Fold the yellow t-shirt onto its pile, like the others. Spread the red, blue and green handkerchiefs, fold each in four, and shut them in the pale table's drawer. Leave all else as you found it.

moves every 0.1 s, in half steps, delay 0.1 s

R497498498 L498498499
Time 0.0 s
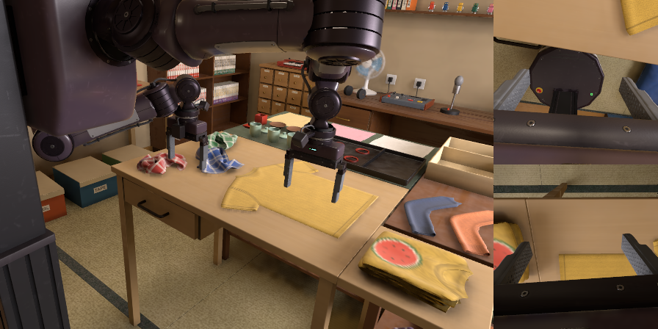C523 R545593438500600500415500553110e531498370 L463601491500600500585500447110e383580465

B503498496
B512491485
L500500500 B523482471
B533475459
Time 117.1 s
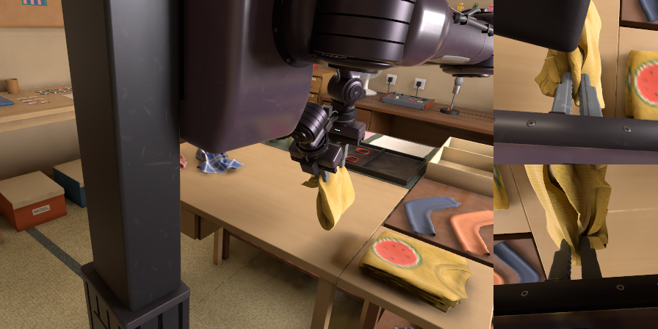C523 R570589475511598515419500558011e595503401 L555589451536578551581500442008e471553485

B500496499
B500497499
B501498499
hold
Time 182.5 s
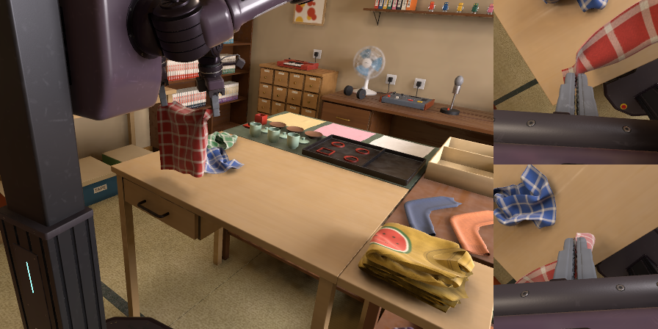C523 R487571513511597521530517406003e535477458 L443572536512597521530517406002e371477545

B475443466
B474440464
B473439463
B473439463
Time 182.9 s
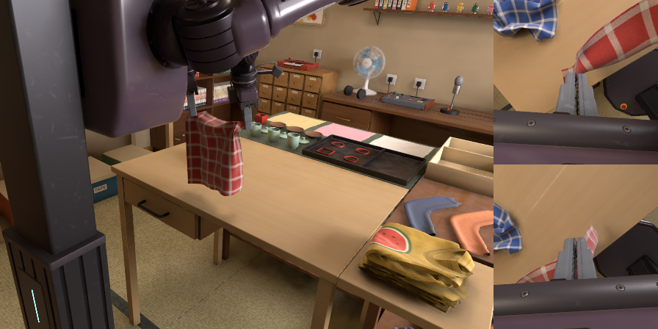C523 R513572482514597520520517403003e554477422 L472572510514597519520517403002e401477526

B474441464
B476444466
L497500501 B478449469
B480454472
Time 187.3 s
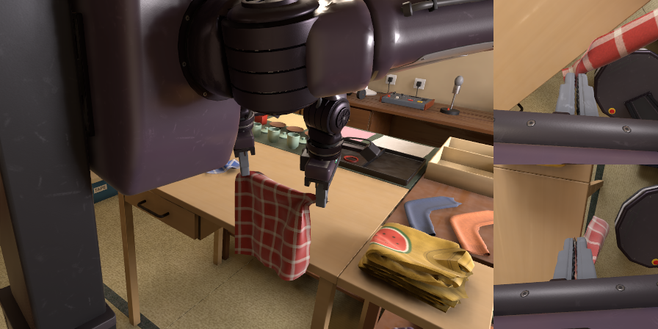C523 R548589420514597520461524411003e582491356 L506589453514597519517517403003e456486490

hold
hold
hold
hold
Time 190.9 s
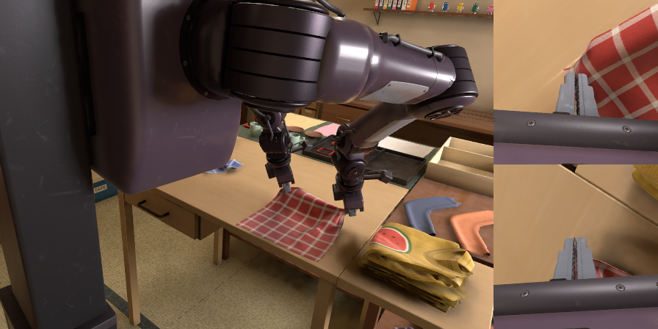C523 R585624473530586541503542409003e571518384 L542624503530586541521536409003e464515488

R523508531503492492500 L520506535505498496500
R520506528503494492500 L517506533507500497500
R520506525504494493500 L518504528507500497500
R517504521503494495500 L515502524
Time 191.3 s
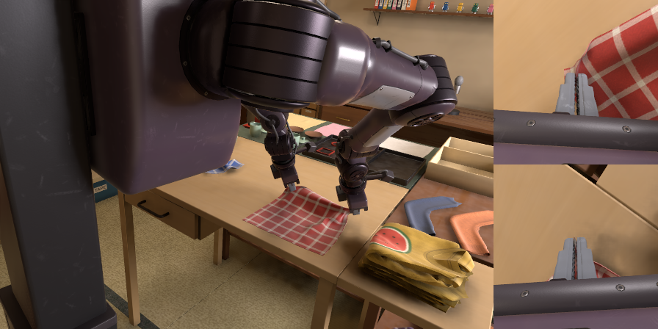C523 R590627479532584544510544411003e568521388 L547626510532584545522539411003e466519487

R511500512 L508500513
L502498504501500498500
hold
hold
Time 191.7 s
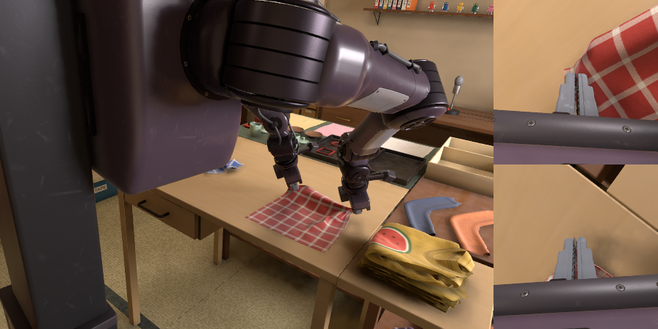C523 R591627481533583545511544411003e566522389 L548626512533583545522539411003e466520486

hold
R502498504498498499500 L498500503
R506498509 L499504509499500502500
R508500513497496498500e480522516 L499506509498500503500
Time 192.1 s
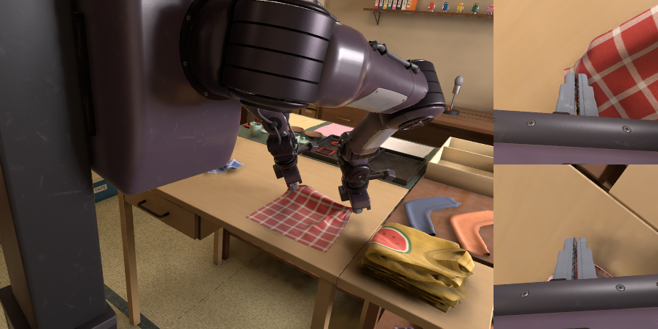C523 R592627483532583545512543411003e565523391 L548627513532583545522539411003e466520486

R510502514495496497500e475524517 L499506509496498502500
R510504514497494498500 L498506506496498502500
R507504514497494498500 L498506506496500502500
R507502512495494497500 L498508503496500502500
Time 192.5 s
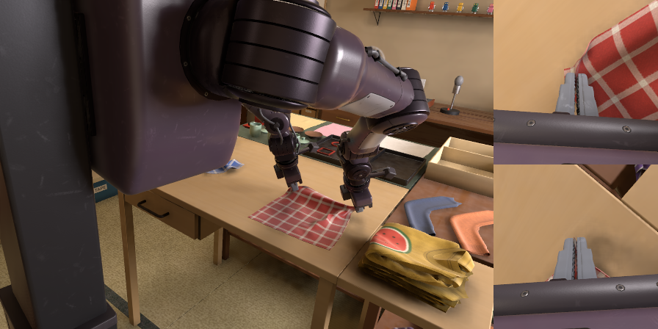C523 R594628487532584544517540410003e561527394 L549628515531585542522537409003e467521485

R505504510494496498500 L496508502498498503500
R506506509496496499500 L497506501497500505500
R506506506496496499500 L497504501495500504500
R503508502496496499500 L498504499
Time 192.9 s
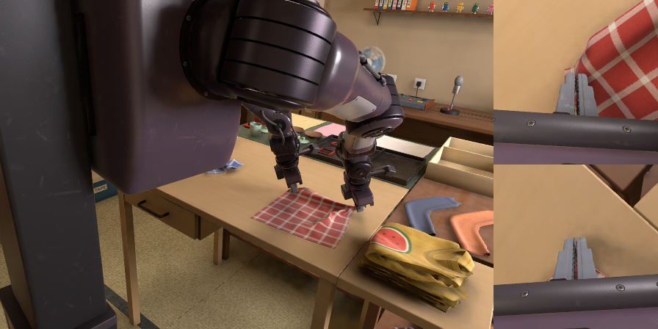C523 R596630490531586541520537409003e553531399 L549630515529588539521534408002e469523484

R499504502 L496504499499500502500
R497498498498498499500 L497500498499500502500
hold
hold
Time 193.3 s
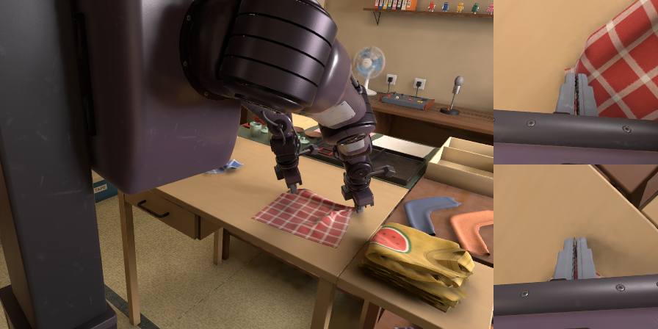C523 R596631491530586540522535409003e545535402 L549631516528588538520533408002e469523484

hold
R495496490500502500511 L499498497500500500512
R494494487500502500518e506504494 L499498497499500502516
R493492488e514502490
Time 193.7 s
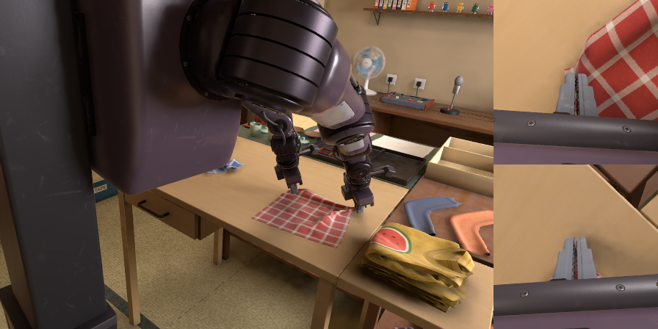C523 R596631491530586540521535409003e547535402 L549631516527588538520533408002e469523484

R495492485499500502526e513502487 L499496497499498502520
R495490490e511500490 L499496497
R493490488502500501522e512498493 L501496496497500501508
R492490490e509496494 L501496496
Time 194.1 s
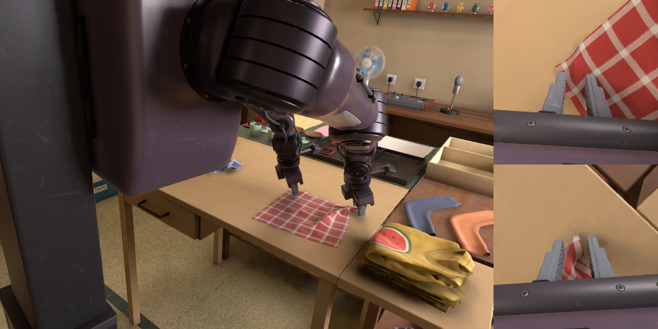C523 R596630490530587540521535409036e552534398 L549631516526589537521532408026e470523483

R495492490e504498498 L501496496499500502500
R495494492e496504502
Re491504506
hold
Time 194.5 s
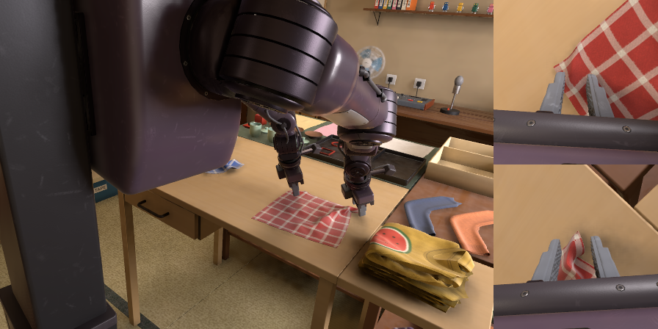C523 R595630489530587540520536409036e554534397 L549631515525590536520532407026e471523483

hold
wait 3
R497496493
R498494492 L496496499
hold
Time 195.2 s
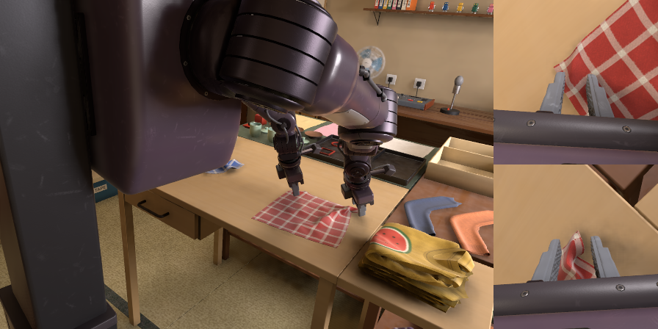C523 R595630489530587541521536409036e555533397 L549631515525590536520532407026e470523483

hold
L499498497
hold
R495490492499500502500 L499496497
R495476490496498502500 L498488499
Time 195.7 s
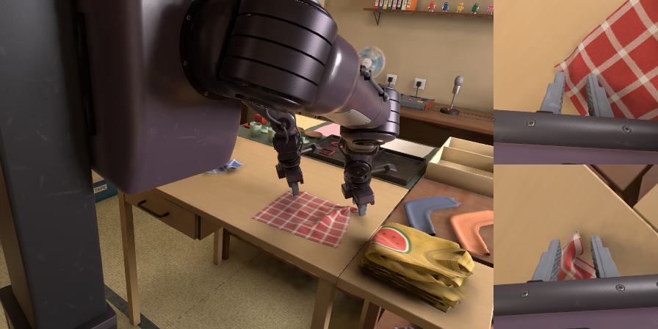C523 R595629489529587540520535409036e555533396 L549631515525590536520532407026e470523483

R494468487496498502500 L498484499
R492466483496500502500 L497482501
R489472481495500504500 L498484499498500499494
R485484479492498505500 L499486502
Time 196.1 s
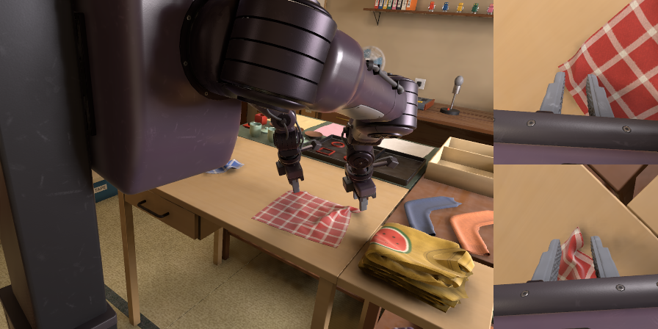C523 R594622486527589538520533408036e561528393 L549627516526590536521531407026e469521484

R481494474490496505489 L499492504500502500488
R474498471490494505500 L500496507
R468502465490494505478 L501498510500500500488
R463504462488496507500 L502502511
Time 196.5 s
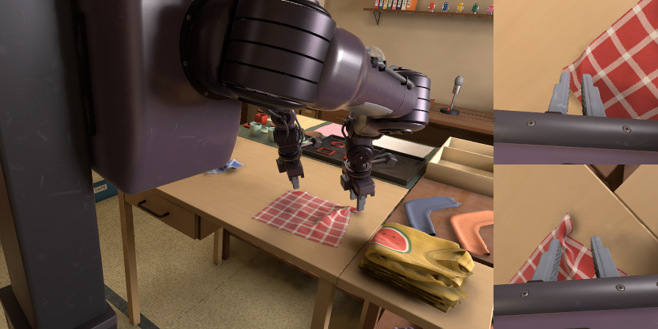C523 R589622480522592531523526406026e564526391 L549627518526590535520531407004e469521484

R464504464488496507480 L501504510
R466506468487494506500 L499506509
R470508473490494505500 L498506506
R474510481492496505500 L499508502
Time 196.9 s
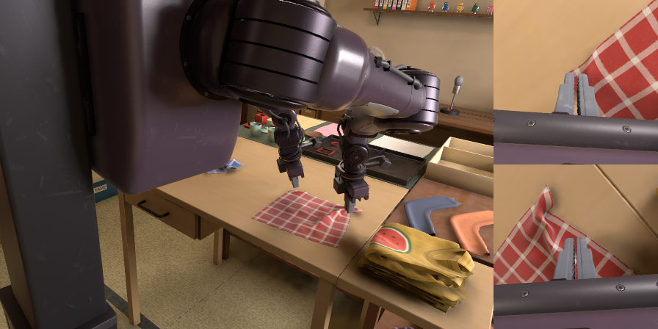C523 R581624474517596524526519405003e566525389 L550628520526590535520531407004e470523483

R482518484492498505500 L499510502
R485524486 L497510501
R488528490496500502500 L496510499
R493528493 L497510498
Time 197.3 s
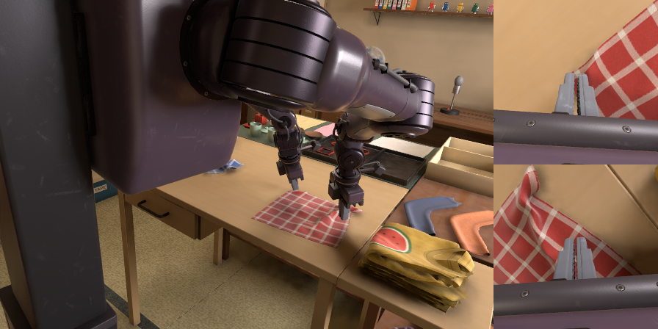C523 R578629471514597520526516405003e563528391 L550631521526590535520531407004e471525482

R494522494 L499508497
R496508495
hold
hold
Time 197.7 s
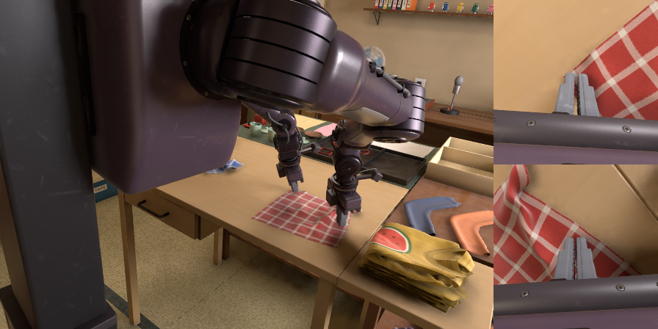C523 R578633471514597520526515405003e562530391 L550632521526590535520531407004e472526481

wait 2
R499498497
R500500500
hold
R499498497
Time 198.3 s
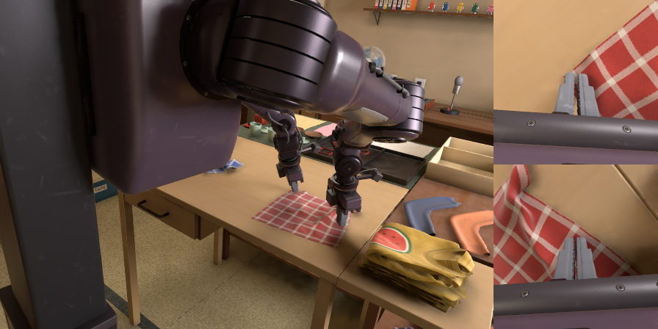C523 R578633472514597520526515405003e562530392 L550632521526590535520531407004e472526481

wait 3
R499500497
R498504499 L498500499
R498506499
R498504499
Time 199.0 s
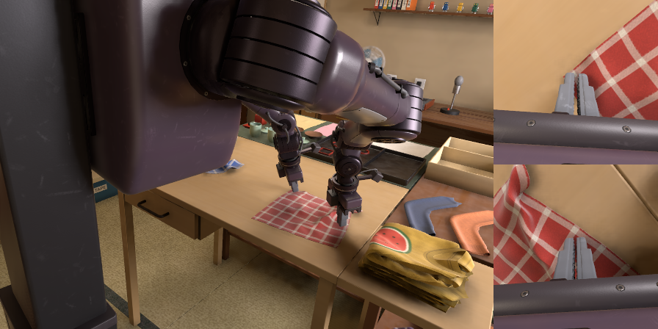C523 R578633472514597520526515405003e561530392 L550632521526590535520531407004e472526481

R498508499
L498502499
R498510492
R500510486 L499502502
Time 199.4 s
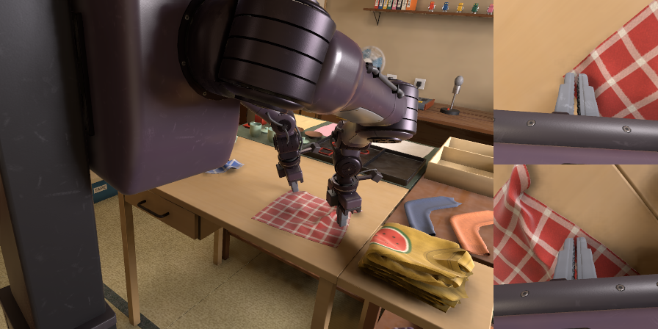C523 R578633472515597520526515405003e561531392 L550632521526590535520531407004e472526481

R500510478 L498502503
R499510476
R499512476 L497502501
R499512476 L498502503
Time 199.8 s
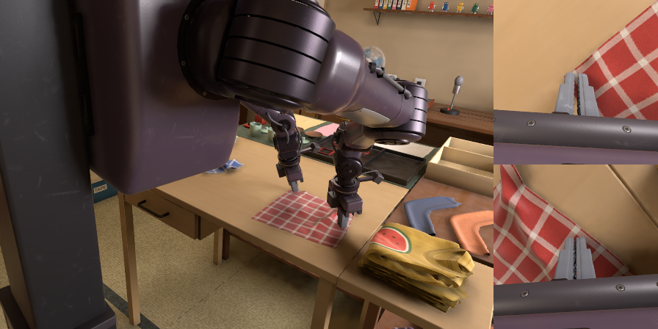C523 R578633469515597520526516405001e564530389 L550632521526590535520531407004e472527481

R499514476 L498500503
R499514476
R499514473 L496500502
R499514473 L498500503
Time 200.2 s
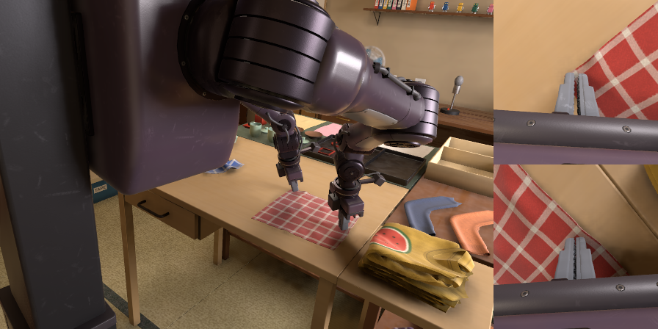C523 R578633466515597521526516405001e567530386 L550632522526590535520531407004e472527481

R500514478
hold
hold
R499484490496504502500 L498488499
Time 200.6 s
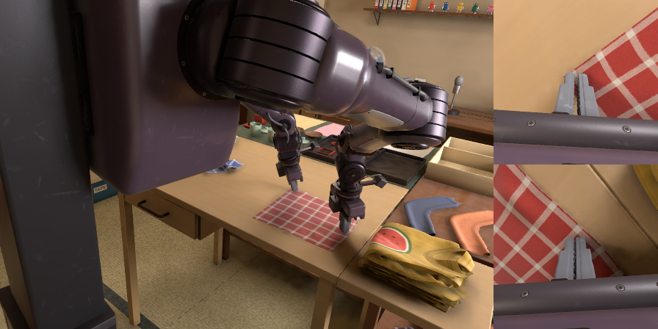C523 R578633464514597521526517405001e568530384 L550632523526590535520531407004e472527480

R499458490496506502500 L498476499
R499450497501510503500 L498468499
R495462497501516503500 L498466496
R495472497501520506500 L498470496499500502500
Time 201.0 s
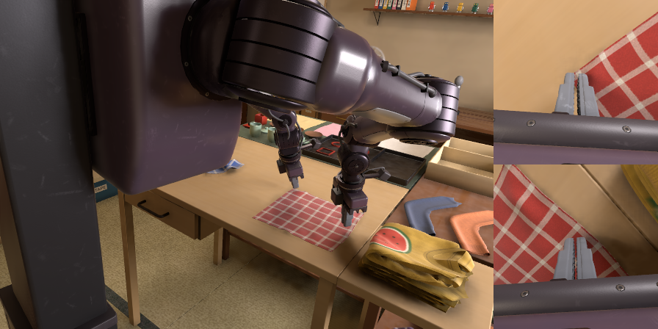C523 R579626463514597518519516403003e570526383 L550628523526590535520531407004e470523483

R497478498501524506500 L497476498499502502500
R499482497501526506500 L498478496499504502500
R497482498501528506511 L499480494496508502510
R496482495503530507500 L498478492495510504500
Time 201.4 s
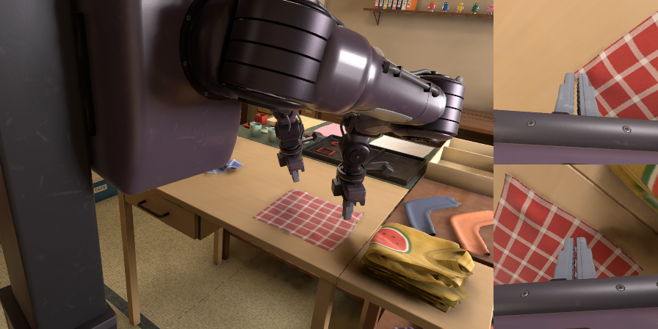C523 R578622463513598517500517401003e571526382 L550623522526591534517530406004e469520485

R496482495503530507513 L498478489495510504500
R496482495503530507500 L497480486495510504500
R496484495502530508506 L497478486493510503514
R495486492502532508500 L496478481493512503500
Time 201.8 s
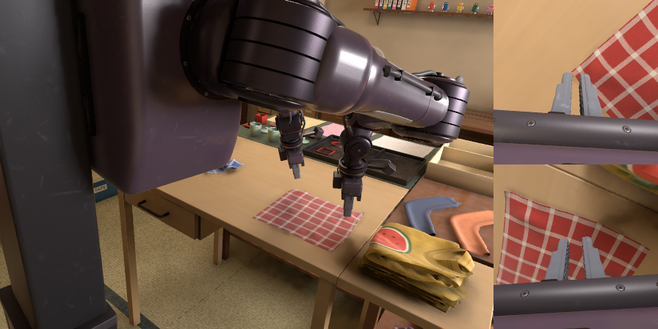C523 R577618463512598516476518405021e571526381 L550618520526593528509527404018e468516486

R494484491503534507506 L496480481495512504504
R493484493503534507500 L495480478495512504500
R493486493502534508506 L495480475493512503505
R494488491502534508500 L494482472493512503500e507484500
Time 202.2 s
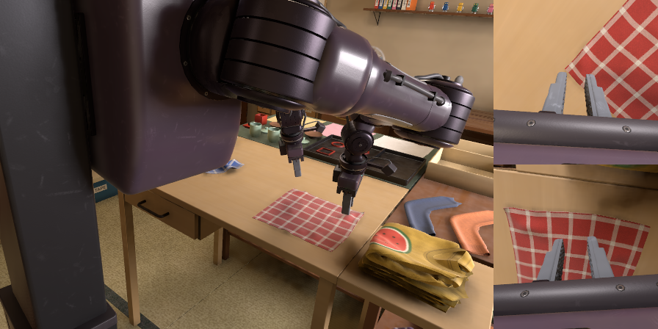C523 R577615462510598515451518414033e572527379 L550614516525594521499522403027e466513487

R494490491502534508506 L495482471495510504505
R494490491503534507500 L494484465495510504500
R493490488503532507500 L492484464493512503500
R492492490502532508500 L491486466493512503500
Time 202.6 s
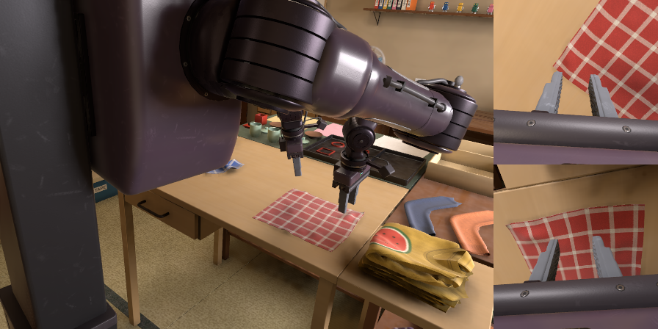C523 R575613460508599515430516431040e573529377 L549611509524596515490518402032e465509488

R490494489502532508500 L491486466495510504500
R490494489503530507500e502500497 L493490462495510504500
R493494488503530507500 L495490461495510504500
R495494490503530507500 L493490462495510504500
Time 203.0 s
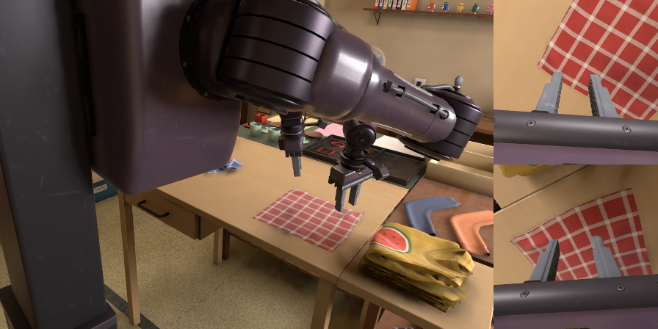C523 R574612458506599515414513450040e573529375 L548608502523597509482513403032e465507489

R490496489501528506500 L493492462493510503500
R490496489501526506500 L491494463494510501500
R492496490501524506500 L491496466496508502500
R494498491501524506500 L491496466496508502500
